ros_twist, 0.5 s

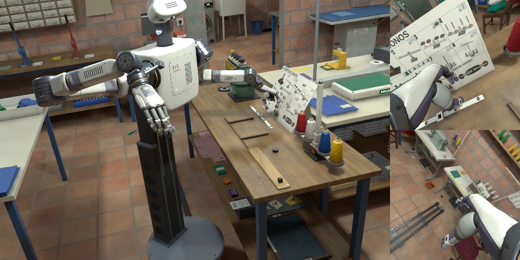R 359 -420 475, 0 0 -100, 96 -29 0, 96, tips 15 -12 123, 21 106 124, 4 106 125, -13 107 122, -28 104 102. L 253 619 117, 15 -12 -98, -66 -75 -1, 44, tips 15 -17 124, 24 -76 125, 7 -76 125, -10 -41 66, -21 -39 59. Base. Camera 1143 -1187 976, -57 69 -44, 80 59 -10

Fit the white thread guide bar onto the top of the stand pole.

right_twist: {linear: {x: 0.000, y: 0.000, z: 0.000}, angular: {x: 0.00, y: 0.00, z: 0.00}}
right_gripper: {position: 0.096}
right_thumb: {thumb_x: 0.000, thumb_y: 0.000, thumb_z: 0.000}
right_index: {index_x: 0.000, index_y: 0.000, index_z: 0.000}
right_middle: {middle_x: 0.000, middle_y: 0.000, middle_z: 0.000}
right_ring: {ring_x: 0.000, ring_y: 0.000, ring_z: 0.000}
right_little: {little_x: 0.000, little_y: 0.000, little_z: 0.000}
left_twist: {linear: {x: -0.167, y: 0.100, z: -0.102}, angular: {x: 0.18, y: 0.23, z: 0.00}}
left_gripper: {position: 0.044}
left_thumb: {thumb_x: 0.000, thumb_y: 0.000, thumb_z: 0.000}
left_index: {index_x: 0.000, index_y: 0.000, index_z: 0.000}
left_middle: {middle_x: 0.000, middle_y: 0.000, middle_z: 0.000}
left_ring: {ring_x: 0.000, ring_y: 0.000, ring_z: 0.000}
left_little: {little_x: 0.000, little_y: 0.000, little_z: 0.000}
cmd_vel: {linear: {x: 0.000, y: 0.000}, angular: {z: 0.000}}
